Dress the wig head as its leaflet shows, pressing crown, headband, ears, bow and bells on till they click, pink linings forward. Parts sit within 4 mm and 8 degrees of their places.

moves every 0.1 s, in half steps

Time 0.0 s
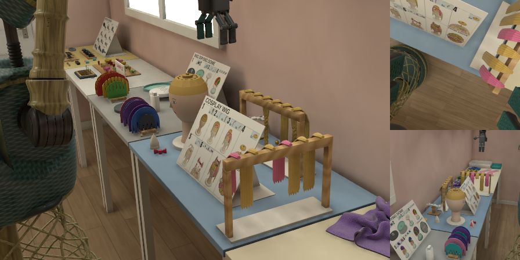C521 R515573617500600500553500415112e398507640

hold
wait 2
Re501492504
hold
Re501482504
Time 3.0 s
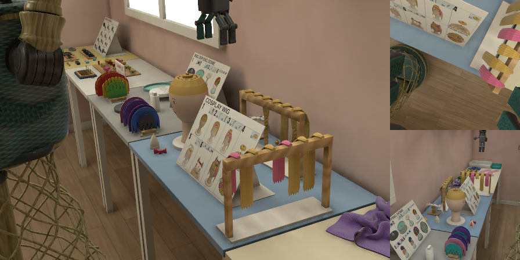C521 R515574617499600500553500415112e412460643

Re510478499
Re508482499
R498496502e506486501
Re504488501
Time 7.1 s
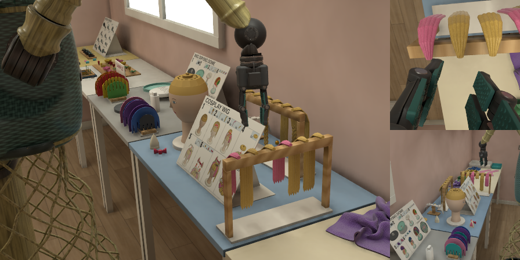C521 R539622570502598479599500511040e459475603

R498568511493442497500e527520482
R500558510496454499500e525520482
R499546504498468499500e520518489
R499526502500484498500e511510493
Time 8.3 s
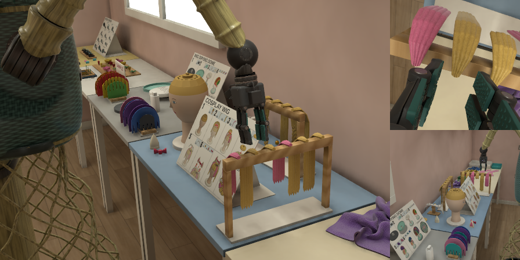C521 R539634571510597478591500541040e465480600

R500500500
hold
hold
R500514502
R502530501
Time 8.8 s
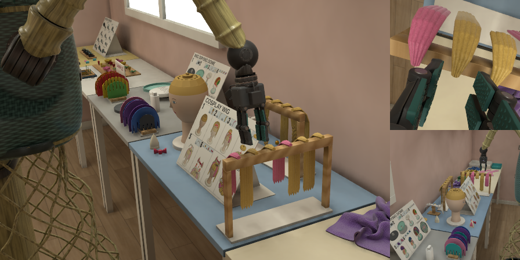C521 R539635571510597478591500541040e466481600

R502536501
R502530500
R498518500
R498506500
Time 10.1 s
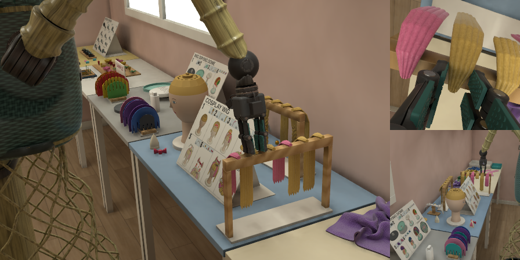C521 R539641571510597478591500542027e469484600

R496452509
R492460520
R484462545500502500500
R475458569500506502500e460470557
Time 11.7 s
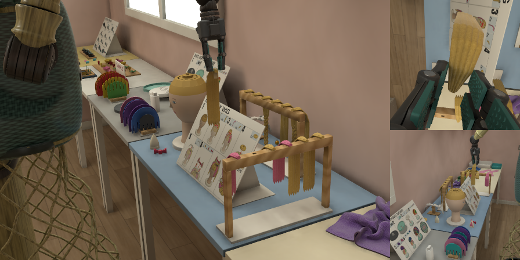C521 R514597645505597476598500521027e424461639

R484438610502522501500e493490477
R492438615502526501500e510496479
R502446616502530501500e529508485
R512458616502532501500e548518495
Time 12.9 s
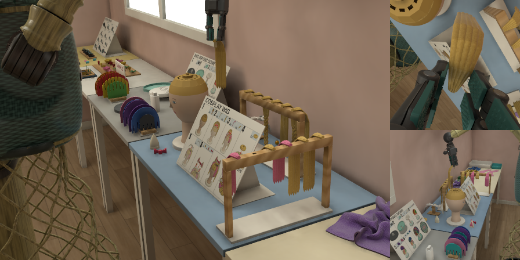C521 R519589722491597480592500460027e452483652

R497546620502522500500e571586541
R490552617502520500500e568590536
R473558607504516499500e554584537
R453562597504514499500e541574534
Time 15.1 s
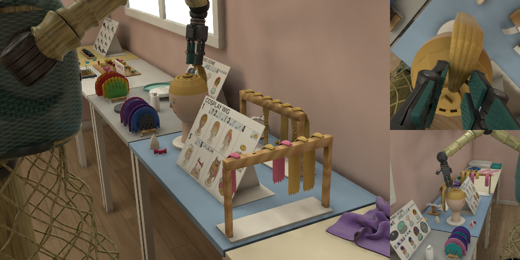C521 R497621760487598483581501442027e473514665

R495502495500500498500
R494504491
R494504491501498498500
R494504491
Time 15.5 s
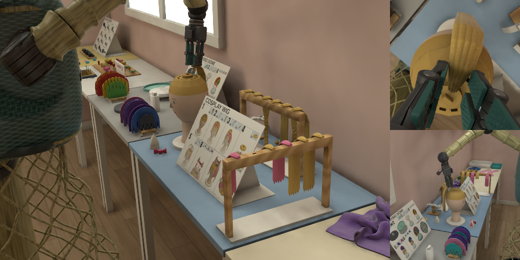C521 R496622759489598483582500442027e472513664

R494504491500500498500
R494506493
R494504493500500498500
R494504491
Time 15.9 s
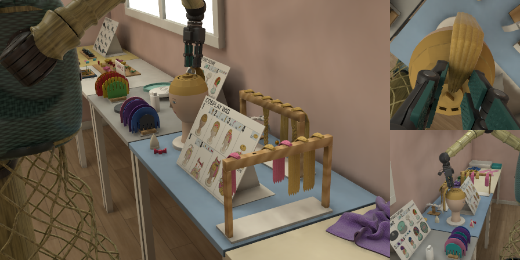C521 R495623757490598483582498443027e471511664

R496506493
R499508496
R500510500
R500512502
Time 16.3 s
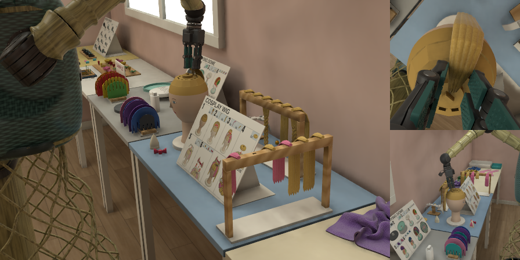C521 R494625756490598483582498443027e472511663

R500512500
R500510498
R500510500
R498512500
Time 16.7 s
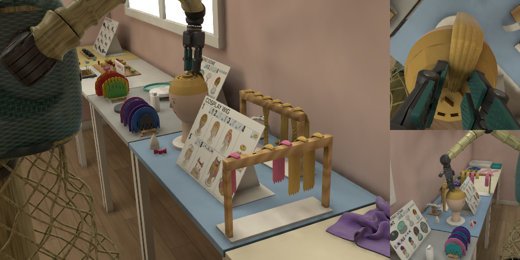C521 R495627756490598483582498443027e472513664

R498512500500500500510
R500508498500500500507
hold
R500500500
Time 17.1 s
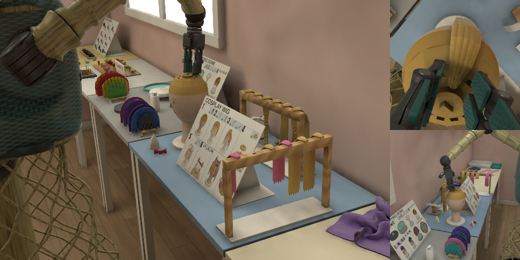C521 R494629756490598483582498442034e472513664

hold
hold
hold
hold
hold
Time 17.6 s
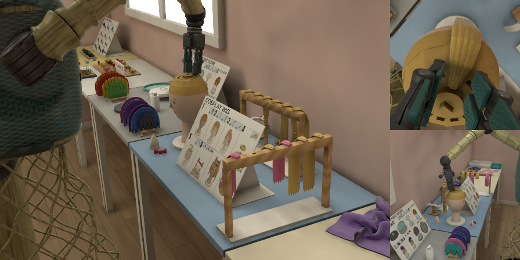C521 R494629756490598483582498442034e472513665

R500484500
R503470495500500500506e501486485
R521466477500502500500e508484472
R541474456500504500500e515486460
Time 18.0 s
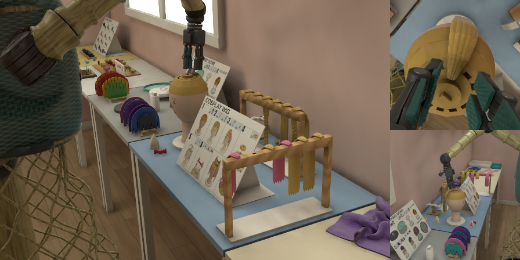C521 R496624754490598483581498442040e473511661

R563478436500504500500e522486446
R578478422500506500500e528488436
R585476417500506500500e529490430
R586476412498508500500e527492432
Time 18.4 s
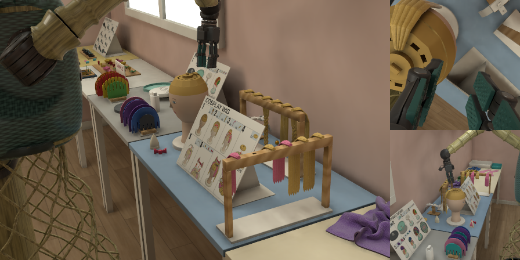C521 R512619738490598484579498439040e478508648

R586478412498508500500e525496433
R585480415500508500500
R576484421498508500500
R565484434498510500500
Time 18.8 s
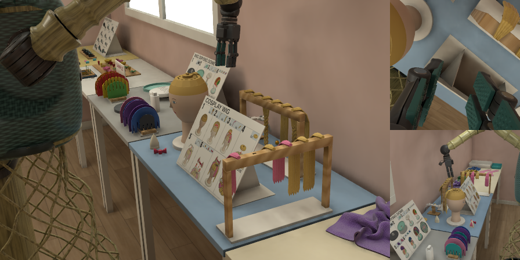C521 R530615720488598484575499434040e483508634

R555490444499514502500
R553494447499518502500
R565506436497524503500e522522464
R580518422497530503500e529534458
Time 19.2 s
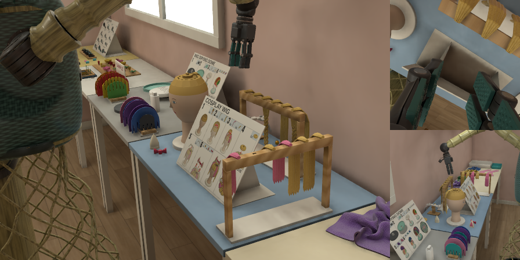C521 R543614707484598485565499424040e487510626

R587534414499524502500
R584542419500514502500
R580546422500510500500
R580544422500508500500e530550469
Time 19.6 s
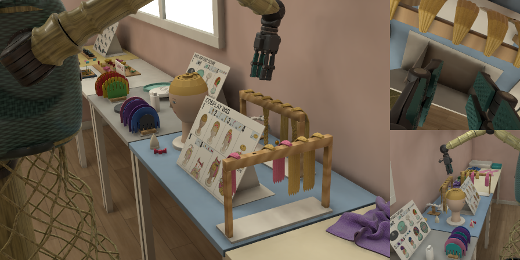C521 R561622688480597488554501416040e493519618

R579546422498506500500e530558470
R572546428498506499500
R552540449500504498500
R530528470
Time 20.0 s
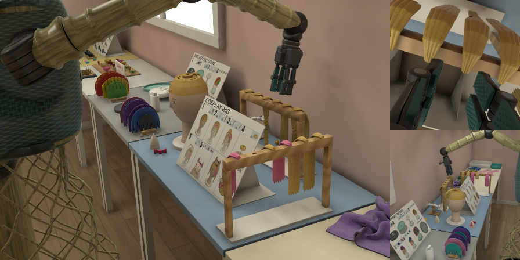C521 R576632673478597488550501413040e499531613

R511514487500500498500
hold
hold
hold
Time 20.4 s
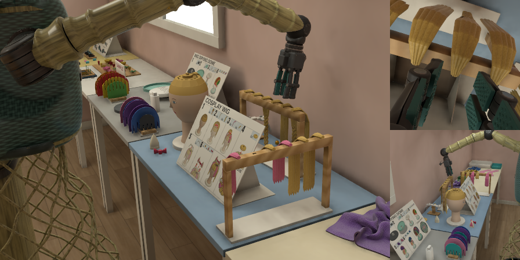C521 R578633671479597488550500413040e500532612

hold
R499516502
R500532502
R500538500
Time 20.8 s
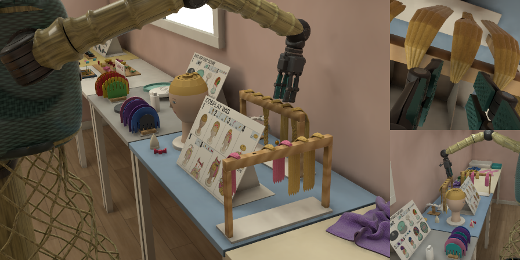C521 R578638672479597488550500413040e500534613

R500530500
R498520500
R498508500
R500502500
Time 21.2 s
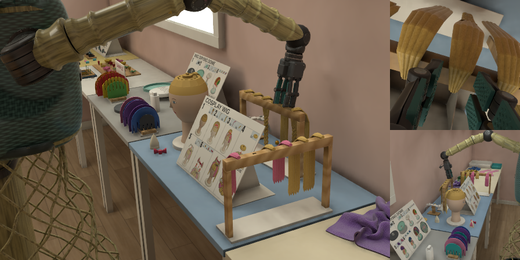C521 R577642672479597488550500413040e501536614

R500500500500500500460
R500500500
hold
hold
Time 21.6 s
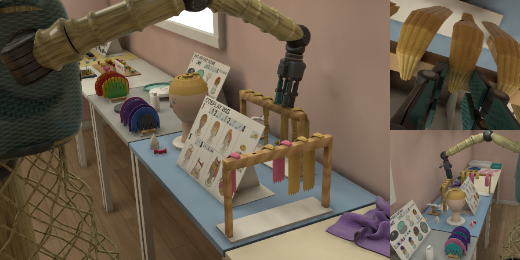C521 R578642672479597488550500413028e501537614

hold
hold
R500476500
R500454502
R508448508e496486501
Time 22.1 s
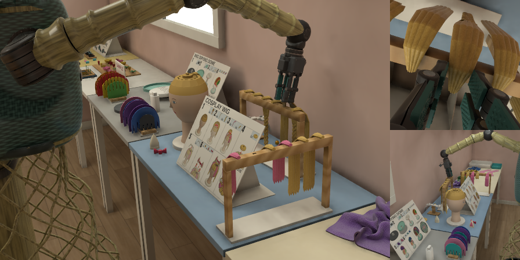C521 R578636672479597488550500413028e500534613

R519454520
R526462543500502500500
R526464570500506500500
R507466591500508500500
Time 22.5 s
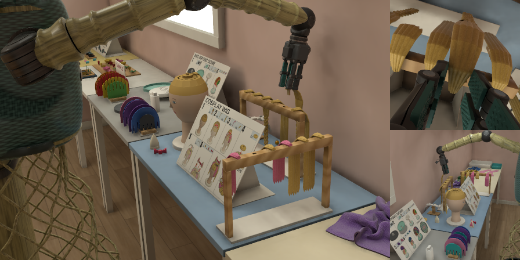C521 R583628680479597489548501412028e500537622

R483466604500510498500
R463468605500510498500e484496563
R450474602500510500500e483494551
R440478604502512501500
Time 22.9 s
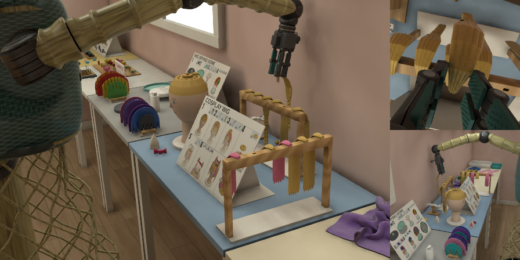C521 R575621705478597490540500408028e497537636

R432478604502512500500
R423478602500512500500
R420480599500512500500
R428482587500510502500
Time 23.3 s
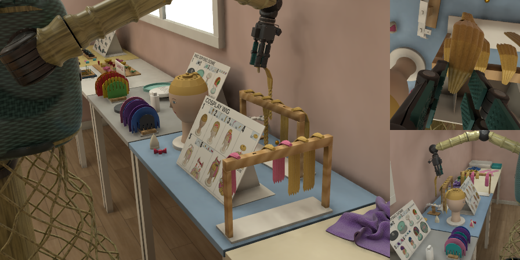C521 R559617727478597492532499405028e491531647

R435486575500510502500e481486531
R440488567502510501500
R439488565502510500500
R428488570500510500500
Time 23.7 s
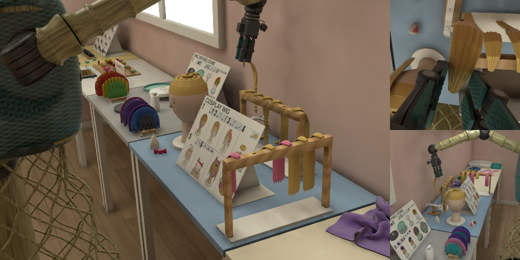C521 R545614742478597494525500403028e486528654

R418486581500512500500
R411484586500514500500
R407484585500516502500e464480541
R405484579502516501500e465478537
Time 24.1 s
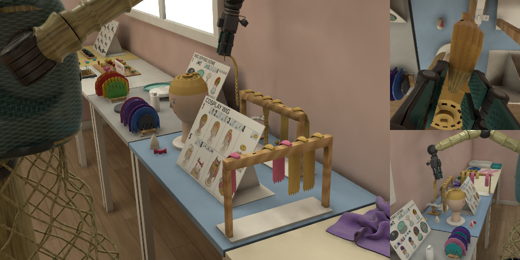C521 R528612759477597496516499401028e478522664

R403486576502516501500e467480534
R399486577500518500500e475490526
R394488576500520500500e484496520
R391490570500522502500e481492517
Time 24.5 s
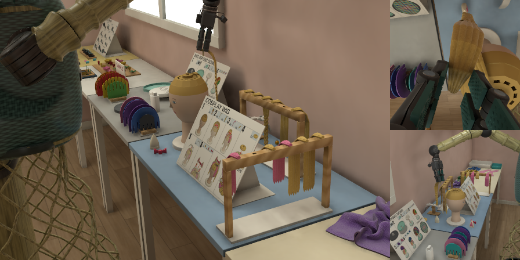C521 R507609775477597499502500400028e472520671

R389488561502524501500e488492511
R386488549502526501500e496494499
R383490535500530502500e489480496
R380494513500534502500e490466484
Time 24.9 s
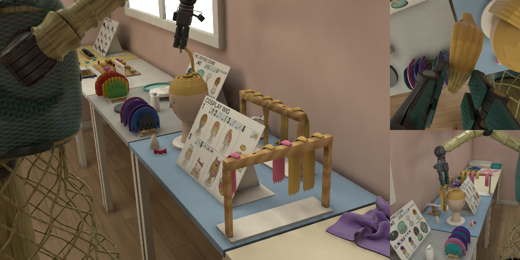C521 R482607787478597504482500402028e469517672

R376498490500540500500e487448470
R385502457500544502500
R399504429500544502500
R416510404500544502500e459406438
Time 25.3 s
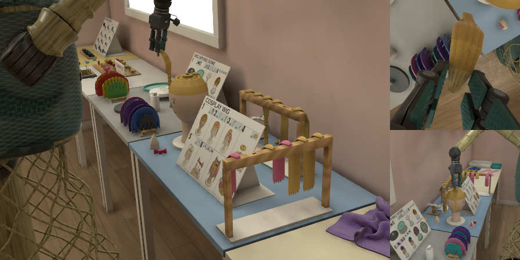C521 R457608780481597511452501412028e463501664

R432512393500544502500e459410431
R451514384499540502500e458418432
R465516377498538500500e456424434
R481520373498536500500e458434432
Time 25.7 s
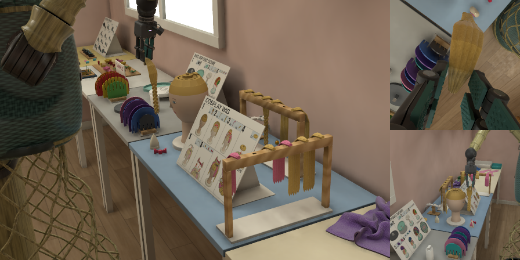C521 R444612752486597518425502434028e453482650

R498520375498534500500e462444435
R522520392498530500500e477460444
R547518411498524500500e488474456
R574520431496518501500e510494465
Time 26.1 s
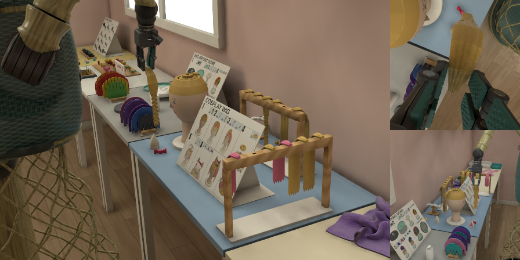C521 R450616730489597521413501450028e447473637

R597522449498514499500e529510467
R606516469498512499500e537520475
R608508487498512499500e538524485
R610500514498508499500e540530497
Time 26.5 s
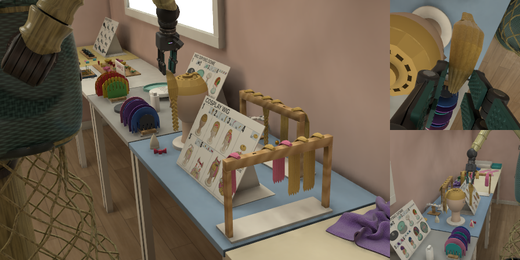C521 R470619724491597520409500458028e455477631

R610496532500504498500e545538506
R602496540e542538513
R587498537e535536517
R555506534e524530523
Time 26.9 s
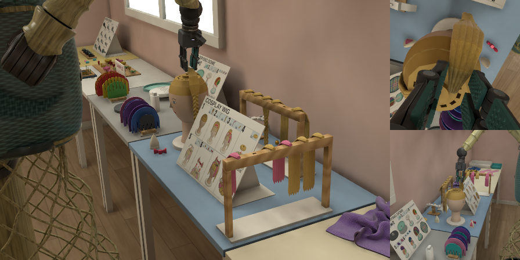C521 R491618731491598520409500459028e465485633

R526512531e514524525
R504518528e505516530
R495520524e500512527
R493512514500500498500e500506516
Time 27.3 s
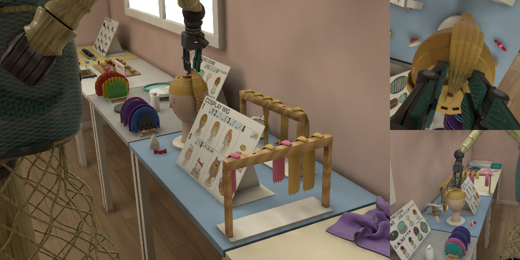C521 R494622738492598520409501459028e467490638

Re501502504
hold
hold
hold
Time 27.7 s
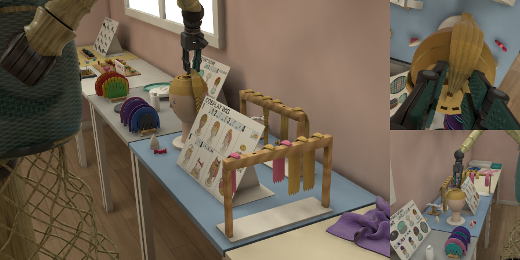C521 R494622738492598520409501459028e467490639

R497502505
R494504508500498500500
R494506508
R495508505
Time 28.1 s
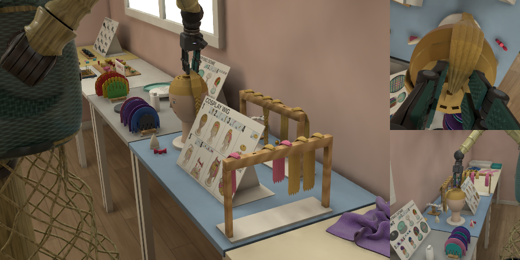C521 R493623739492598520409501458028e467490640

R499510502
R500510500
R500510500
R500510500
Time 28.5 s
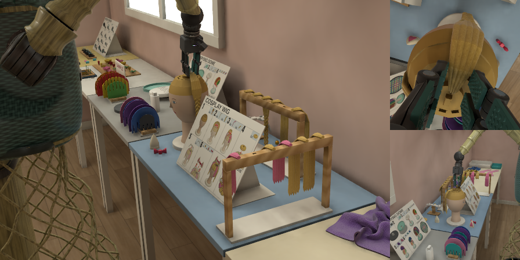C521 R493626739492598520409501458028e467491641

R500510500
R500510500
R500512500
R500512500
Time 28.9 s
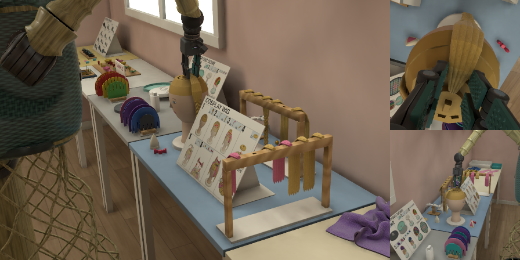C521 R493628739492598520409501458028e468492642

R498510500500500500510
R498506500500500500507
hold
hold
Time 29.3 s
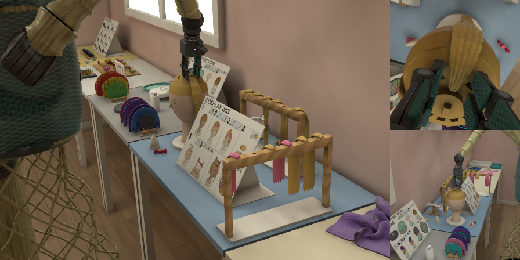C521 R493629739492598520409501458035e468493643

hold
hold
R500486500
R503472497500498500505
R519472483500490500500
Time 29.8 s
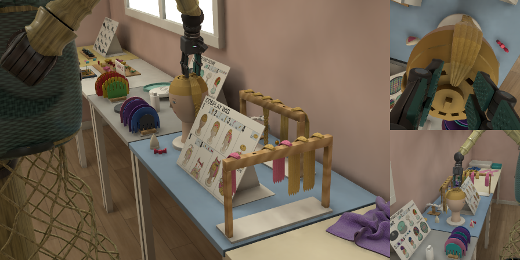C521 R493626739492598520410501457040e468492642

R537482467500482500500
R562490447500472500500e551528429
R579492434500464500500
R587496424500458500500
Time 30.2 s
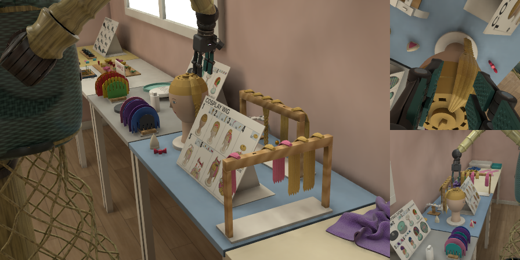C521 R508623727487598517422501437040e477496628

R589496422500456500500
R587498424500458500500e549554421
R589498424500458500500e545554428
R591500422500458500500e537550438
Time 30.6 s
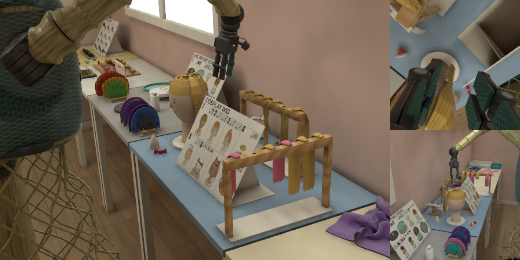C521 R527623709482597513446501416040e488508610

R591498422500456500500e533550447
R585500425498452500500e531554456
R586504427498450500500
R588510426498450500500
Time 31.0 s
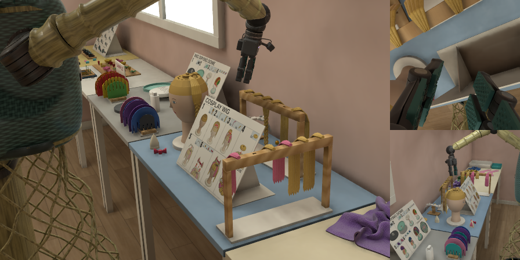C521 R546623692477597505480501402040e494519599

R588514426498454500500
R588518426500454500500e524554486
R588520426500454498500e524556488
R588522428500452498500e520552497
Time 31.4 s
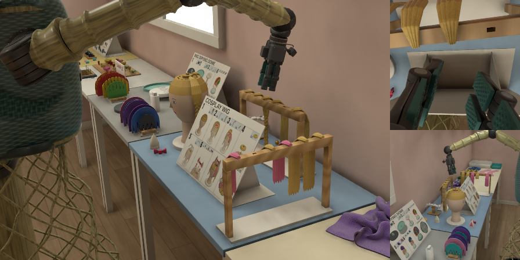C521 R565627675476597497514501401040e499531595

R589520430498452499500e518550506
R581522434498456499500
R572524440500460498500
R552522457500470498500
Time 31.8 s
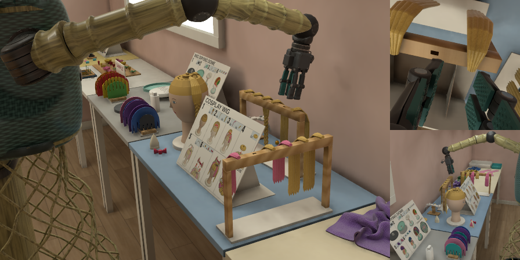C521 R582632661477597490545501410040e503541596

R533518474497480497500
R515508492
R502502501500498498500
hold
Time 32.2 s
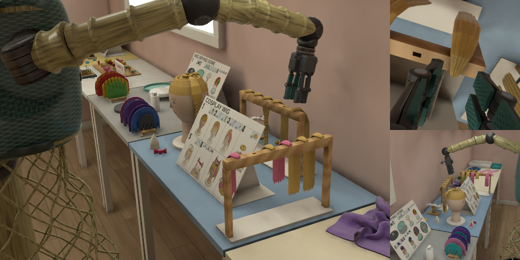C521 R585634659479597488550500413040e504544598

hold
R499516502
R499530502
R499536502
